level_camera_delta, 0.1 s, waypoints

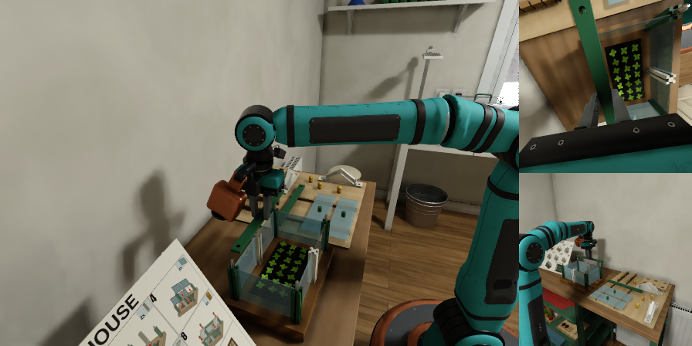R -14 433 597, 0 100 0, 91 0 -42, 23. Camera 620, -2 47 88, 100 4 0

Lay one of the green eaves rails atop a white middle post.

R485511485500499500477
